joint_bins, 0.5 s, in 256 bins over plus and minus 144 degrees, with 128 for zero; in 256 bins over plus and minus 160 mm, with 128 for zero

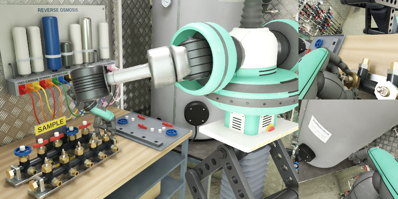R joints 66 118 -15 137 106 -94 58, 264 -355 486, -1 0 -100, 88 -48 -1, 96, tips 15 -12 123, 21 106 124, 4 106 125, -13 107 122, -28 104 102. L joints 70 57 -87 75 119 -80 -108, 434 288 83, 0 0 -100, 46 89 0, 17, tips 15 -22 124, 15 -66 126, 6 -43 74, -10 -40 66, -22 -39 60. Torso joints 335. Base. Camera -505 753 597, 77 -56 -32, -58 -81 1

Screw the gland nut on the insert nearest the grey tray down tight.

128 128 128 128 128 128 128 255 128 128 128 128 128 128 128 128 128 128 128 128 128 128 128 128 127 128 127 128 127 127 1 131 102 117 133 151 115 128 128 124 128 128 124 128 127 125 128 128 128 128
